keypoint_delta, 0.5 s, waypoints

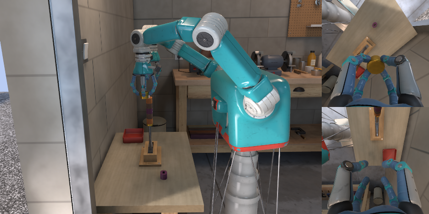R -47 238 1390, 1 100 0, -69 0 72, 45, tips 0 -30 122, 29 0 122, 0 29 122, -29 0 122. L -72 256 1121, 0 100 0, -1 0 -100, 33, tips 0 24 123, 23 0 123, 0 -22 122, -23 0 123. Base. Camera 604, 0 27 96, 100 2 0

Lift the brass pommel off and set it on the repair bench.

R492516370502500497494499503t500498500i503500501m500503501r497500501 L489608422488499516514500481t500485493i476501488m500523489r525501488
